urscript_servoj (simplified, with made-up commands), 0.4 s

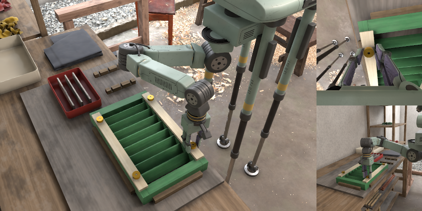R joints 24 99 -74 124 -75 98 22, 525 242 102, 1 0 -100, 99 -17 1, 35. Torso joints 587. Base. Camera 1007 747 981, -39 -59 -71, -83 56 0
servoj([0.4146, 1.7199, -1.2996, 2.1573, -1.3030, 1.7148, 0.3828])
rq_move(181)
set_torso([0.587])
set_base([0.000, 0.000, 0.0000])

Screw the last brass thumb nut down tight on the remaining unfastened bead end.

servoj([0.4189, 1.7290, -1.3049, 2.1575, -1.2961, 1.7035, -0.5951])
